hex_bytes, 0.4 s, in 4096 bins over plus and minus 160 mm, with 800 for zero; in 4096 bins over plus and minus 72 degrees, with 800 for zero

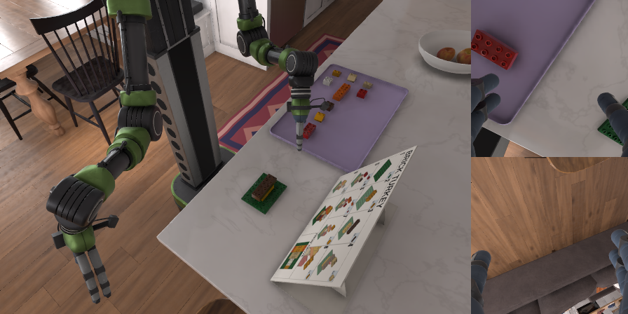R -383 689 227, -4 88 -48, 70 -32 -64, 126, tips 0 -75 146, 12 74 147, -12 74 147. L 166 776 716, 8 100 -1, -16 0 -99, 107, tips 0 63 145, 12 -62 146, -12 -62 146. Base. Camera 872, -5 78 62, 100 7 0

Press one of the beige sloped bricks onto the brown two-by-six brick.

800800800800800800000800800800800800800800800800A7F3BA87082583C6A3276800800800800800800800800800800800800
